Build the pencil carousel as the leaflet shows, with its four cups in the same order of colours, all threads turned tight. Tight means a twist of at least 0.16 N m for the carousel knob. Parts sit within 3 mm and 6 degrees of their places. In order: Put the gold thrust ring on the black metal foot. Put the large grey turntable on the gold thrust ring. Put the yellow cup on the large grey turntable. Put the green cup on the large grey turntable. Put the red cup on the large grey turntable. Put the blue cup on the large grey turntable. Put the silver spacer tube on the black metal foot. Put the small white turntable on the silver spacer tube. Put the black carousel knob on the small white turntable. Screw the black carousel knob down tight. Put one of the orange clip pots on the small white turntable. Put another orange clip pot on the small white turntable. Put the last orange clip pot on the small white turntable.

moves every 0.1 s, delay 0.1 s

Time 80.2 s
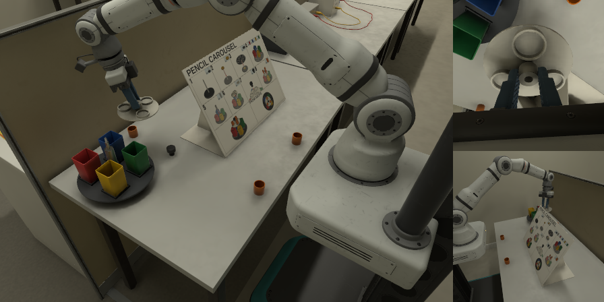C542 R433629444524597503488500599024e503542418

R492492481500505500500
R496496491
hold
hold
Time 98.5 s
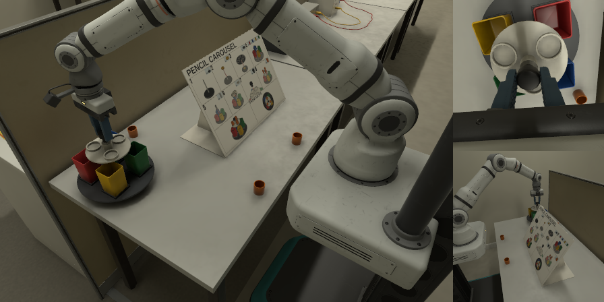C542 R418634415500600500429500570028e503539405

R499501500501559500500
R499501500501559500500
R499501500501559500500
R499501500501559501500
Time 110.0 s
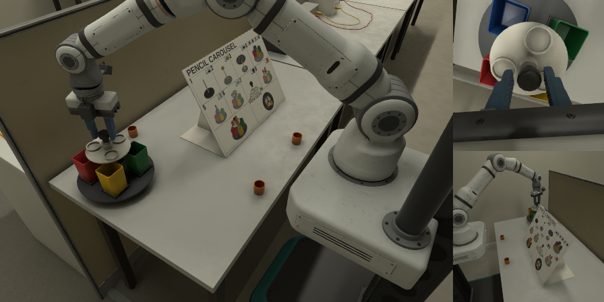C542 R418635415500600500600500497038e503539405

R500500500499441500500
R500500500499441500500
R501499500500442500500
R500500500500442500500
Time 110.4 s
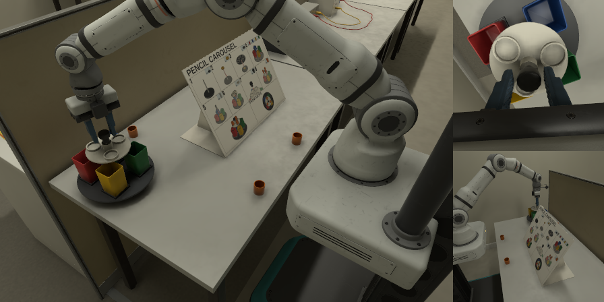C542 R418635415500600500570500572038e503539405

R500500500500441500500
R500500500500441500500
R500500500500441500500
R500500499500441500500
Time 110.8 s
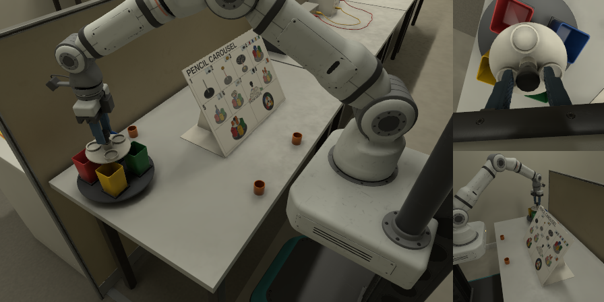C542 R418634415500600500495500600038e503539405

R501500500500441500500
R501500500500441500500
R500500500500442500500
R500500500500442500500
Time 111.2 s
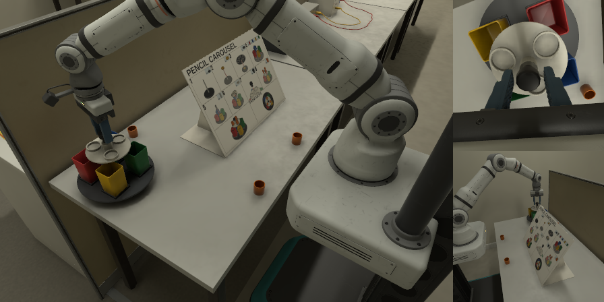C542 R418634415500600500417500556038e503539405

R500500500500441500500
R500500500500441500500
R500500500500441500500
R500500500500441500500
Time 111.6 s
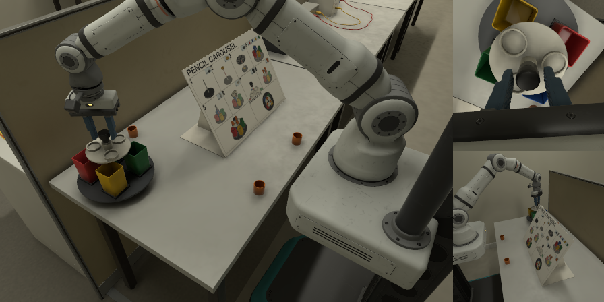C542 R418634415500600500401500488038e503539405

R501500500500441500500
R500500500500441500500
R500500500500454500500
R500500500500476500500
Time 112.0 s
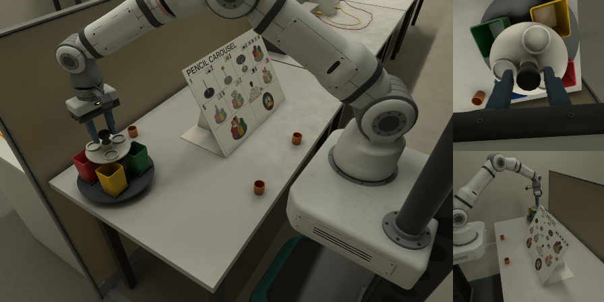C542 R418635415500600500441500419038e503539405

hold
R500500500500499500500
hold
hold
R501500500500500500486
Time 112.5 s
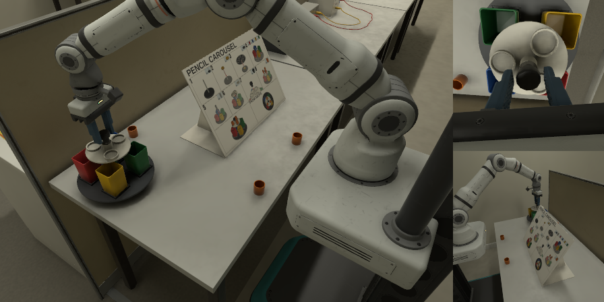C542 R418635415500600500460500408038e503539405

hold
R500500500
hold
R500500500500504500500
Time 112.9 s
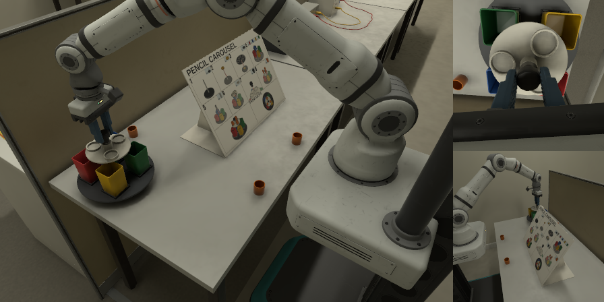C542 R418635415500600500461500408029e503539405

R500500500500523500500
R500500500500544500494
R500500500500556500500
R500500500500559500500
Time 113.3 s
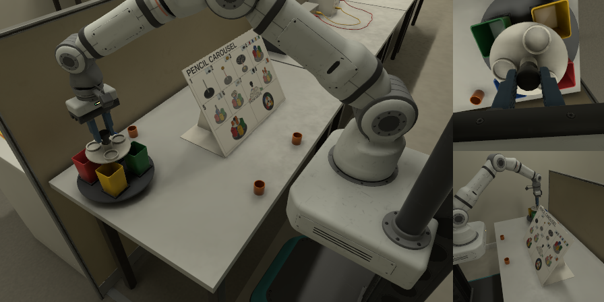C542 R418635415500600500421500439028e503539405

R500500500500559500500
R500500500500559500500
R500500500500559500500
R499500500500559500500
